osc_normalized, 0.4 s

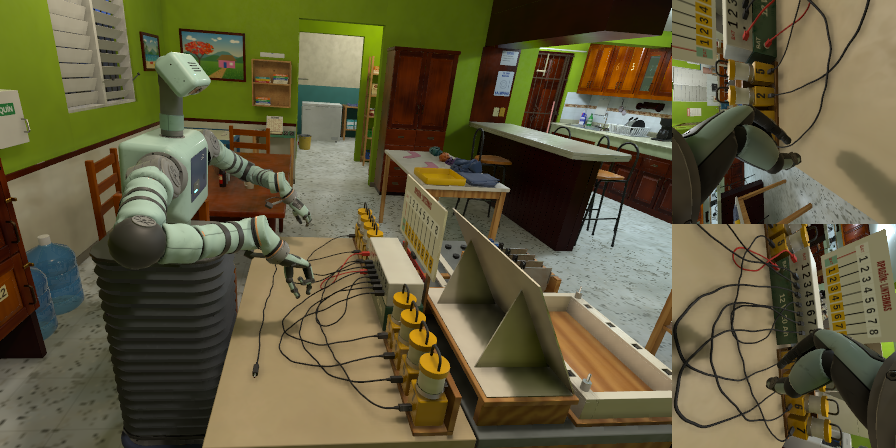R 409 -320 146, 23 -35 -91, 85 53 1, 9, tips 13 24 105, 13 54 105, 5 36 63. L 415 250 110, 17 47 -87, -84 53 12, 8, tips 13 -25 105, 13 -54 106, 5 -36 63. Base. Camera 390 -1160 676, 10 92 -37, 99 -8 6

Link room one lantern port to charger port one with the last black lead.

[-0.419, -0.450, -0.224, -0.008, -0.001, -0.533, 0.77, 0.000, 0.000, 0.000, 0.000, 0.000, 0.000, 0.000, 0.000, 0.000, -0.371, -0.102, -0.090, -0.096, -0.099, 0.525, 0.78, 0.000, 0.000, 0.000, 0.000, 0.000, 0.000, 0.000, 0.000, 0.000, 0.000, 0.000, 0.000]
